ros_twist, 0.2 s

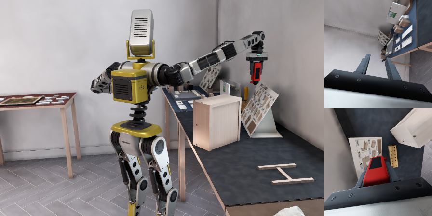R 527 -475 1184, 1 0 -100, -68 73 0, 42. L 465 247 1064, 100 8 0, 0 -1 -100, 44. Base. Camera -1172 -1064 1432, 77 59 -25, 60 -80 -3

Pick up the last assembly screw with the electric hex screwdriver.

right_twist: {linear: {x: -0.009, y: -0.024, z: 0.013}, angular: {x: 0.00, y: 0.00, z: 0.00}}
right_gripper: {position: 0.032}
left_twist: {linear: {x: 0.000, y: 0.000, z: 0.000}, angular: {x: 0.00, y: 0.00, z: 0.00}}
left_gripper: {position: 0.044}
cmd_vel: {linear: {x: 0.000, y: 0.000}, angular: {z: 0.00}}
